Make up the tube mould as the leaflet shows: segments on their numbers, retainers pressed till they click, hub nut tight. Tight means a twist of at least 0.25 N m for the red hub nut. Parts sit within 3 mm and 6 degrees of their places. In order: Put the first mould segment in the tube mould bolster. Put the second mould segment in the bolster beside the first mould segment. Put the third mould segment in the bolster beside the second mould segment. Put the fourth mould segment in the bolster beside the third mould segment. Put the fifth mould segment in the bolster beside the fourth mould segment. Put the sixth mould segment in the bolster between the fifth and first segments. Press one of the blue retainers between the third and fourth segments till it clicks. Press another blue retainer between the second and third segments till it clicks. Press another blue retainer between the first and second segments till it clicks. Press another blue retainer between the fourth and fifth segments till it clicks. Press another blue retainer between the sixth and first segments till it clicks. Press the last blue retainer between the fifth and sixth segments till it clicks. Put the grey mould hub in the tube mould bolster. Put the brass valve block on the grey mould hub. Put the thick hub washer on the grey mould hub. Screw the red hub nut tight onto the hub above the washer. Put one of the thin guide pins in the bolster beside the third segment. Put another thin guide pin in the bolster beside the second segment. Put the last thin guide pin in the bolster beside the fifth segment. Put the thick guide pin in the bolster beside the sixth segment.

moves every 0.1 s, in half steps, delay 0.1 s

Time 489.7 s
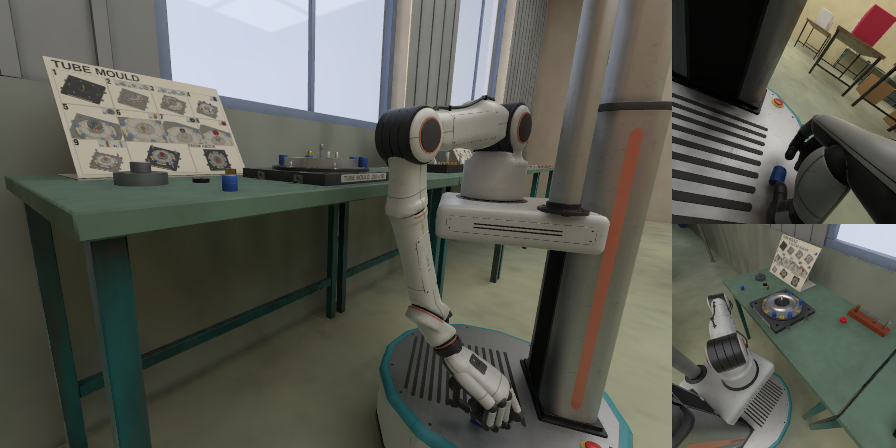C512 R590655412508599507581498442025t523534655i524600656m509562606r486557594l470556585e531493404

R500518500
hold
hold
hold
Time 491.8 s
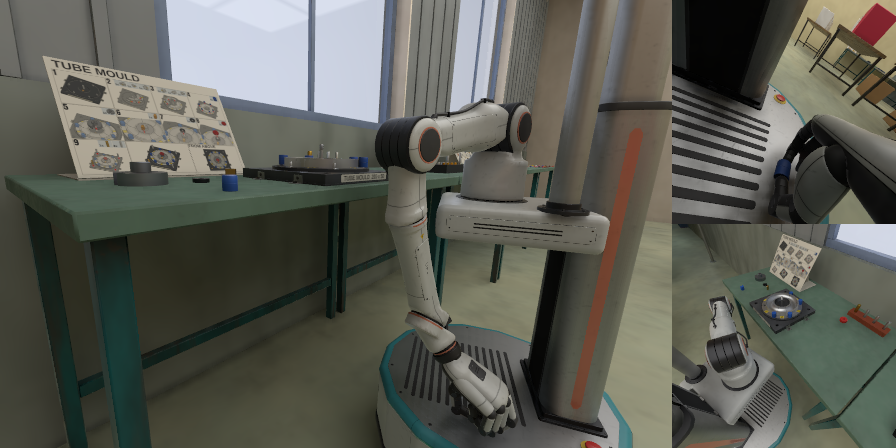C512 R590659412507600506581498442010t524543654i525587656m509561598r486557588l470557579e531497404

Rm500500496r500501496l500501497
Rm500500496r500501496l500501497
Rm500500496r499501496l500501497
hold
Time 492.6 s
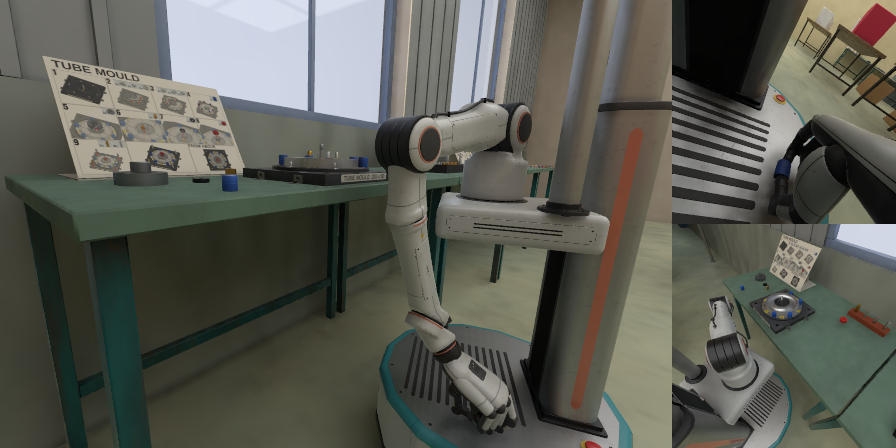C512 R590658412507600506581498442011t525543654i525587656m509563590r485560580l469559573e531496404

R501480502
R501476502
R500474500
R500474500
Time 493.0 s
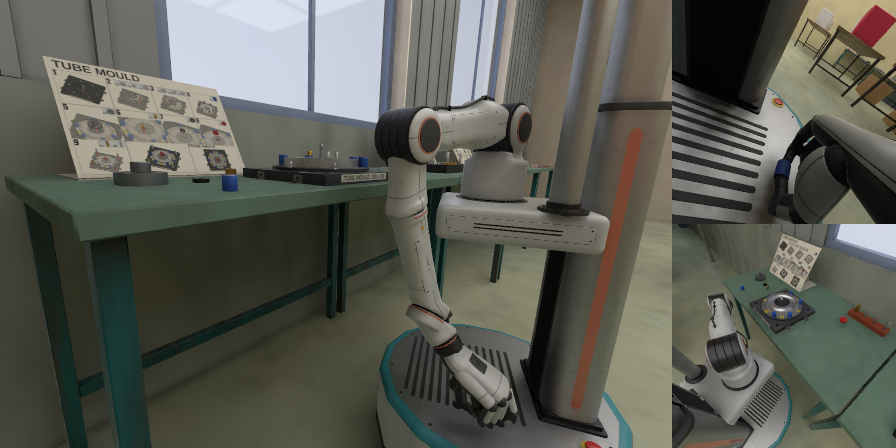C512 R590654412507600506581498442011t525543654i525587656m509564589r486561580l469559572e531493404

R501482502
R501492502
hold
hold
R496482501500496500500
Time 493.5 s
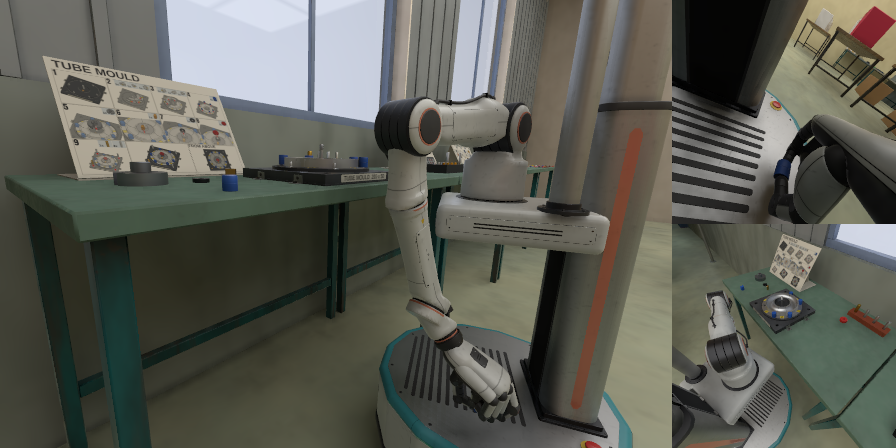C512 R590651412507600506581498442011t525543654i525587656m509564589r486561580l469559572e531489404

R487462499501492502500
R481438496501486504500
R473426492497480507500
R456430467487472509500
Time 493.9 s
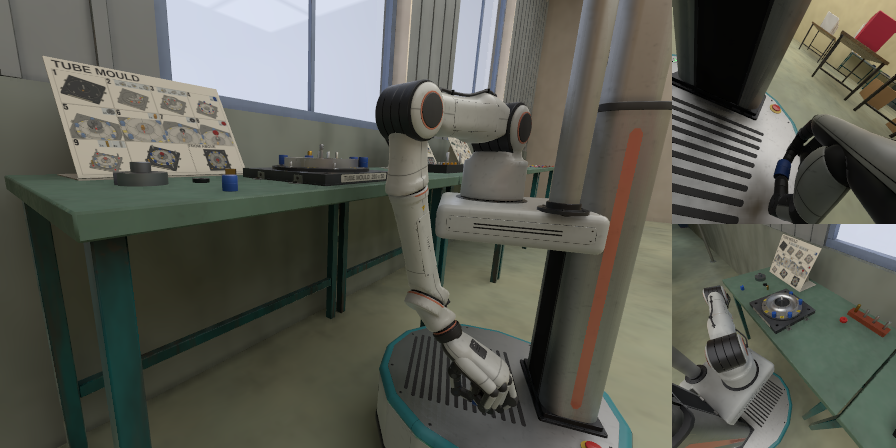C512 R587643411505600506585499447011t525543654i525587656m509564589r486561580l469559572e531480403

R440442444478462510500
R434452429474460511500
R434458421471460510500
R438458416468460507500
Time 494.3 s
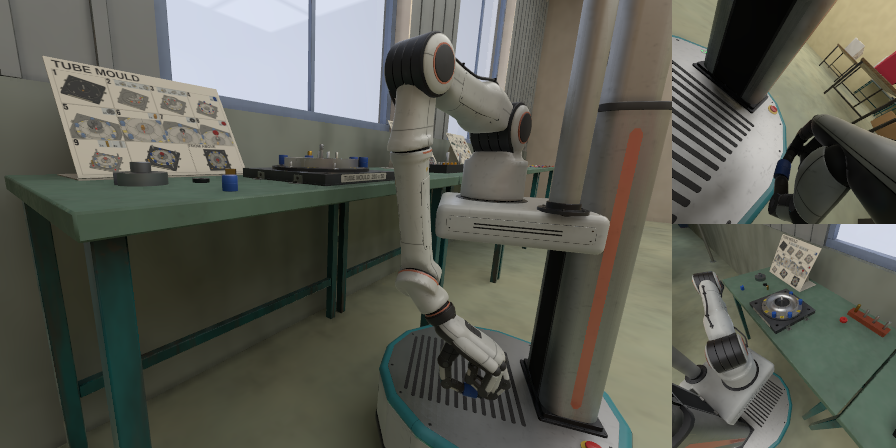C512 R575629400498600491596500470011t525543654i525587656m509564589r486561580l469559572e534462403

R441456417468458507500
R440450415467456508500
R442446416466454507500
R445442419466452507500
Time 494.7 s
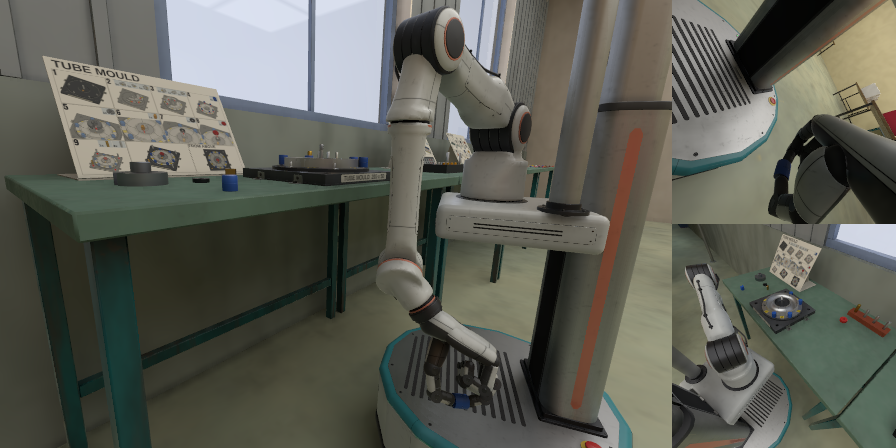C512 R561619380499594466600502502011t525543654i525587656m509564589r486561580l469559572e537453404

R445436424467448508500
R446428428467444508500
R445420434470440509500
R441412446472436509500
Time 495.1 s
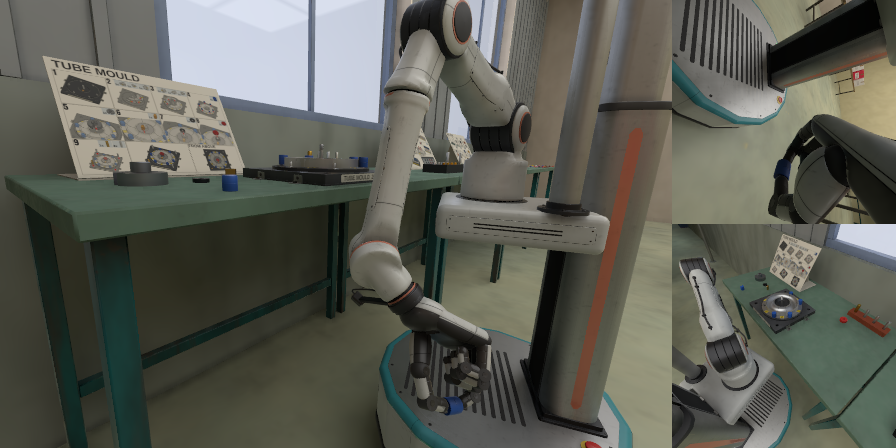C512 R550605362512583445592512538011t525543654i525587656m509564589r486561580l469559572e540447404

R440406459475432510500
R441402477482430512500
R441400492487432513500
R441398509496436515500
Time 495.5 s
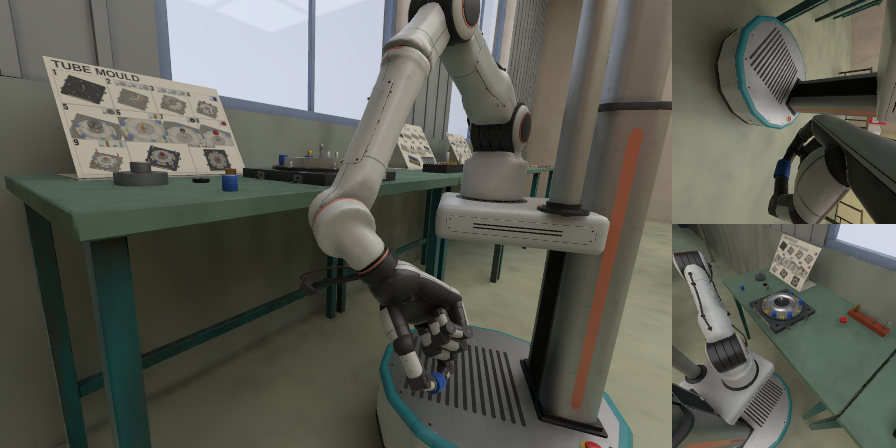C512 R539584354536574443560528575011t525543654i525587656m509564589r486561580l469559572e544440406

R441400523501438516500
R443402534505442518500
R445404540508446519500
R447406543512450518500
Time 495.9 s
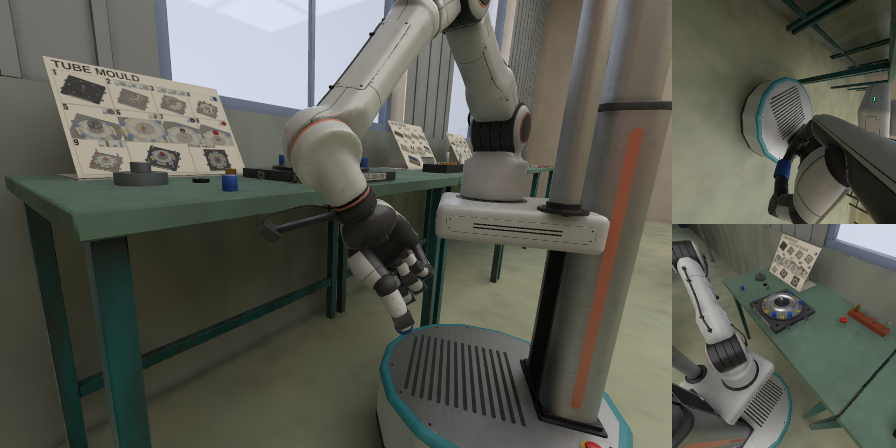C512 R526563359550578462517534592011t525543654i525587656m509564589r486561580l469559572e549431408

R446406542515452519500
R445404540515456519500
R447404539515462519500
R449404535517466518500
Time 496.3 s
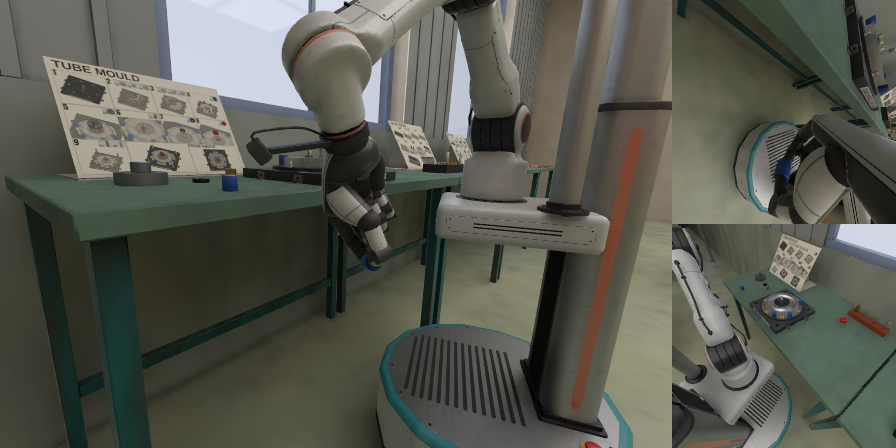C512 R514542370548587486479526594011t525543654i525587656m509564589r486561580l469559572e556421413

R450400534518468519500
R455398530516472520500
R456394528514476520500
R461392524512480518500
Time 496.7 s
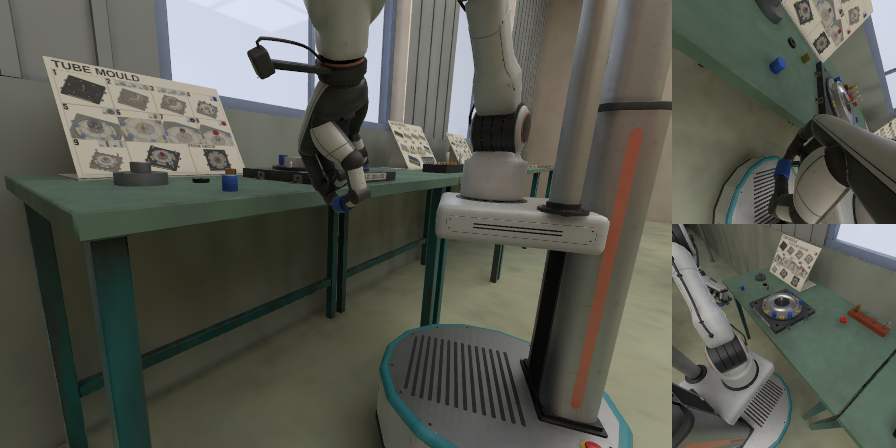C512 R502521378536593506455512588011t525543654i525587656m509564589r486561580l469559572e563414418

R465392524509482520500
R463402530502486521500
R454422543496492519500
R438454565494494519500
